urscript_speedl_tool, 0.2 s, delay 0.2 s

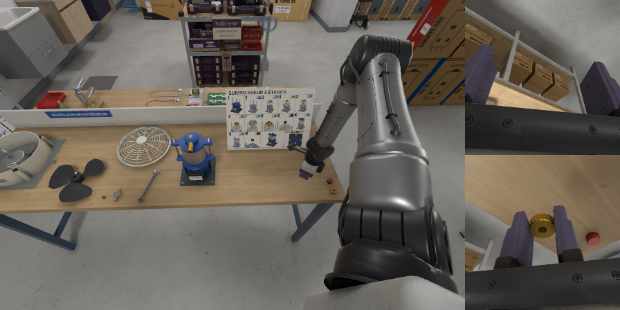R 315 723 461, 0 100 0, 56 0 83, 25. L -462 214 -50, 0 100 3, 88 -1 48, 94. Base. Head -62 52. Camera 803, 0 79 61, 100 0 0

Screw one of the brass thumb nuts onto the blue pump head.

speedl(in_tool([0.202, -0.018, -0.099, -0.01, 0.00, -1.56]), a=5) # right
rq_move(255) # right
speedl(in_tool([0.000, 0.000, 0.000, 0.00, 0.00, 0.00]), a=5) # left
rq_move(0) # left
set_base([0.000, 0.000, 0.00])
set_head([0.00, 0.00])
